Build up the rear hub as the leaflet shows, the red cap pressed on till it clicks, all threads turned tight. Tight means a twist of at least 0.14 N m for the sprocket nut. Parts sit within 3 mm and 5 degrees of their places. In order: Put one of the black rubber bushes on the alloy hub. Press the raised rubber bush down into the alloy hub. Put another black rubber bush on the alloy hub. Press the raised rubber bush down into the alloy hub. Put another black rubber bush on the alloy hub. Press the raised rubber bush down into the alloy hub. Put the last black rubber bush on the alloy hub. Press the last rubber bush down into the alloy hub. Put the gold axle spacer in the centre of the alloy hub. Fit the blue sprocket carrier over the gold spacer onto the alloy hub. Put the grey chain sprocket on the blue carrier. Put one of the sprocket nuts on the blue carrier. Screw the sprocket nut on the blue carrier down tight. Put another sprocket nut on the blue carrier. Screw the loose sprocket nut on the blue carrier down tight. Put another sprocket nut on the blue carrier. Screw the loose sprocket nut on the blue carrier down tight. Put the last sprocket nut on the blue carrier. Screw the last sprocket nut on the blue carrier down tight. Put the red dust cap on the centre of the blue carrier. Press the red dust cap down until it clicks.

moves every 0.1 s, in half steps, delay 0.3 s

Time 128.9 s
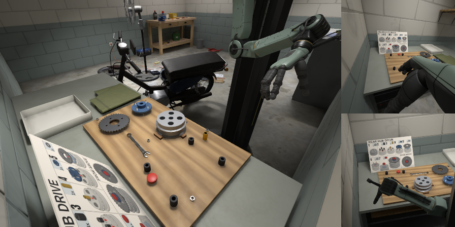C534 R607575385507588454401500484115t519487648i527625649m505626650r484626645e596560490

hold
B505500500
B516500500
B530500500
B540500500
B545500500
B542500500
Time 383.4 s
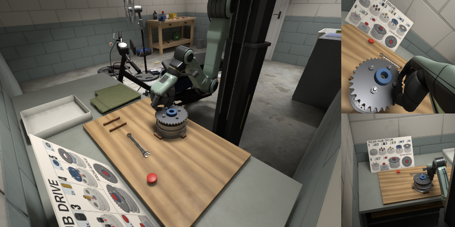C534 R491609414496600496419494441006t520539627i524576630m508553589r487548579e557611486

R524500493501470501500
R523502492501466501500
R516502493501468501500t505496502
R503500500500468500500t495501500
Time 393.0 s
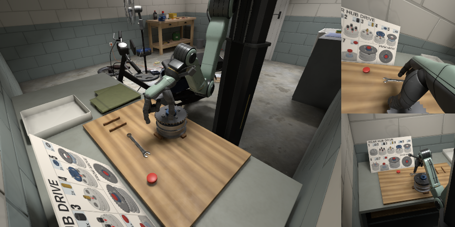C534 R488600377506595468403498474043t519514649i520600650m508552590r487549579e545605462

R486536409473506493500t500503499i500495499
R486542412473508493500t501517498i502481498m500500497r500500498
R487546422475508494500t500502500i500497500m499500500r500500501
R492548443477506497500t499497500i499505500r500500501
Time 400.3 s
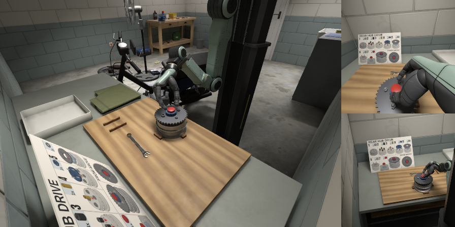C534 R499598406527578444412496452025t519525648i520586650m508552589r487548579e564612493

Rt500503500i501494500
Rt500503500i501494500
Rt500504500i501494500
Rt500504500i500494500
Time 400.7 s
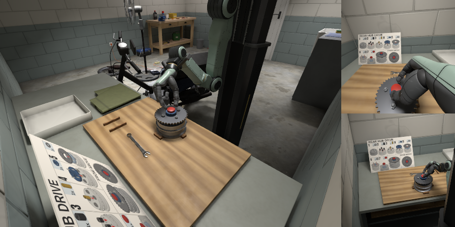C534 R499598406527578444412496452016t520531649i520579650m508552590r487548579e564612493

Rt500504500i500494500
Rt500504500i501494500
Rt500504500i501494500
Rt500504500i501494500
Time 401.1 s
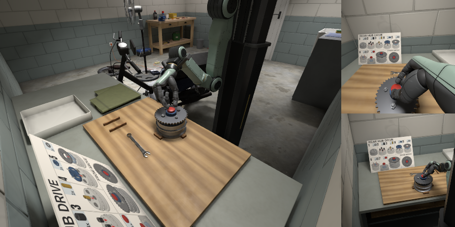C534 R499598406527578444412496452008t520535649i521572650m508552590r487548579e564612493

Rt500504500i501494500
Rt499504500i500495500
Rt499504500
Rt500505500
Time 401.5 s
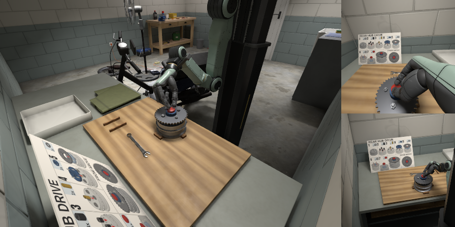C534 R499598406527578444412496452000t520540649i522566651m508552590r487548579e564612493

R500506500t500505500
R500518500t500505500
R500528500t500506499
R500536497503500500500i500497499
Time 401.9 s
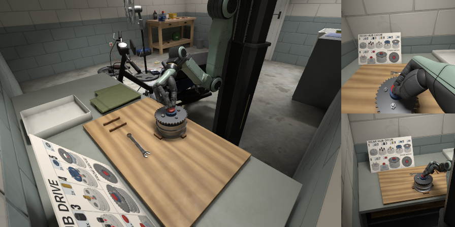C534 R499598406527578444412496452000t520543649i523561650m508552590r487548579e564612493

R499546493t498518493i503483493m500500497r500500498
R499556490t500534484i507467483m500499496r500500496
R500562492t501545475i509457473
Ri509459474m500500496r500500496
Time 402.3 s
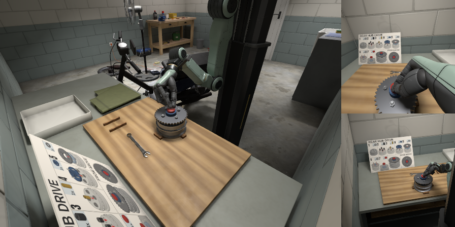C534 R499599407527578443413494452000t525545649i523561650m508552589r487548579e565611494

Rt498535484i506470484m500500496r500500497
Rt495526490i503480491m500500496r500500497
Rt494516495i501491496m500500497r500501498
R501552487t494512496i501494498m500501499
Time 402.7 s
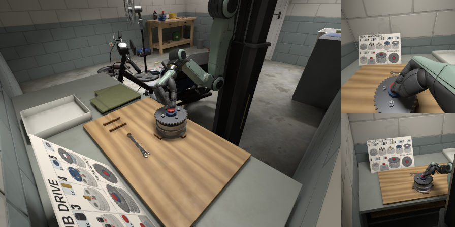C534 R499600408526577441413493452000t527545649i524558649m508552584r487548574e567611495

R501542487510500496500t493499499i498508501m500500503r500500503
R503530486511500494500t492485500i496524502m500500507r500499506
R503516486508500494500t492480500i496530501m500500507r500499507
R506506489507500496500t495483499i495535500m500501505
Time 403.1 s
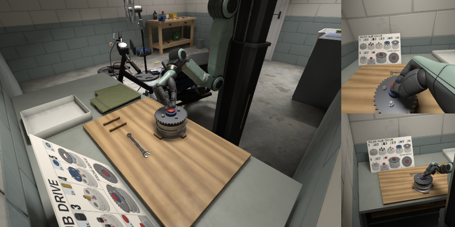C534 R499600408527577442413494452000t527544649i524557649m508552582r487549573e566612494

R503494492504500496500t499491499i495536500
R500490494i496528500m500500501
R499490499i499502501
Ri501493502
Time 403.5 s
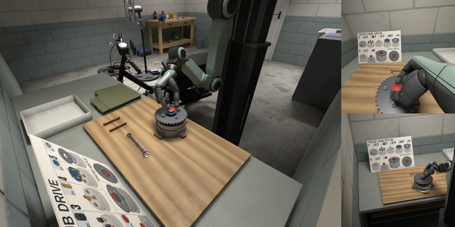C534 R499599406529578445412499452027t519525648i520589649m508553589r487548580e562612492

Ri501490502
hold
R500500500
hold
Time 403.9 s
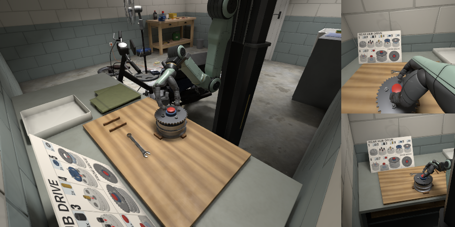C534 R499598406530578445412499452028t520524648i519590650m508552590r487548580e561612491

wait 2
R500500500
R500504500
R500512500
R500520500
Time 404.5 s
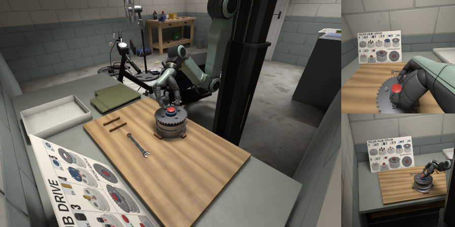C534 R499598406530578445412499452027t520524648i519588650m508552589r487548580e561611491

R500520500
R500516500
hold
hold
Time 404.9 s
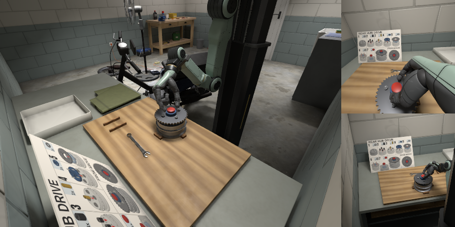C534 R499601406530578446412500452027t520524648i519588650m508552589r487548580e563612493

hold
Rt500501501i500496500
Rt500503501i501494500
Rt500503500
Rt500505500i501494500
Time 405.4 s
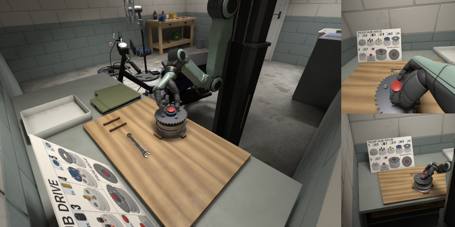C534 R499602406530578445412499452027t520524648i520588650m508552589r487548580e564612493

Rt500505500i500494500
Ri500499500
Rt500505500
Rt500503499i500495499m500500499r500501499
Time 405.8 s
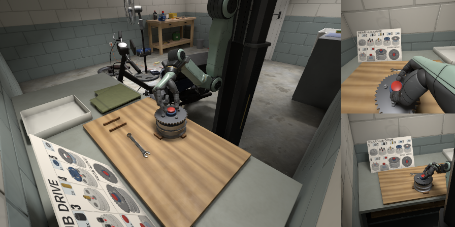C534 R499602406530578445412499452019t520529649i521582651m508552589r487548580e564612493

Rt500502499i500494499m500500497r500501498
R500498500r500501497
Rm500500497
R501496501r500500498
Rm500500498
R500494500
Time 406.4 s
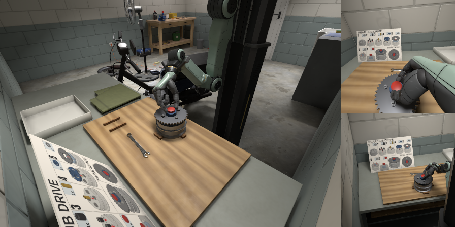C534 R499602406530578445412499452018t520530649i520581650m508552587r487549578e564612493

hold
hold
hold
Ri501497500
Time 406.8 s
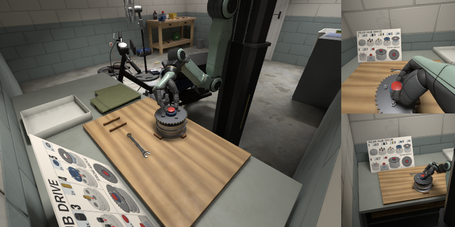C534 R499601406530578445412500452017t520530649i520580650m508552585r487549576e563612493

Rt500501500i500499500
Rt500499500i500501500
hold
Rt500498500i500501500
Rt500498500i499501500
Rt500496500i499503500
Rt500493500i499508499m500500502r500500501
Rt500491500i500510499m500500503r500500502
Rt500489500i500511499r500499503
Rt500493500i500507500m500500503
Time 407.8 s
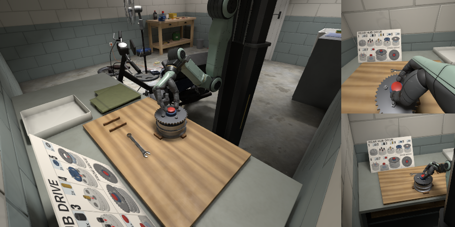C534 R499601406530578445412499452022t520527648i520583651m508552585r487549576e563612493

Rt500497500r500500502
hold
hold
R500496500
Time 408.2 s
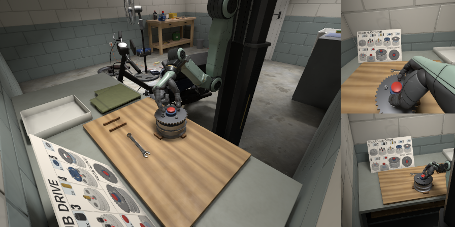C534 R499601406530578445412499452039t519516648i520595650m508552589r487548579e563612493

R500478500
R499456501
R492448503
R484446501
R472444503
